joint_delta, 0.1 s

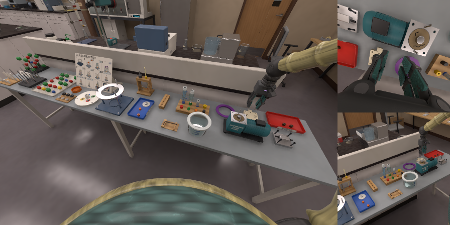R joints 149 38 -2 101 -44 -48 27, 693 -524 193, 1 -1 -100, 33 94 -1, 38. Torso joints 624. Base. Head 0 46. Camera 131 -1 694, 70 0 -72, 0 -100 0

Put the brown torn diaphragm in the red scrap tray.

R521477496561498527541500 B500500500
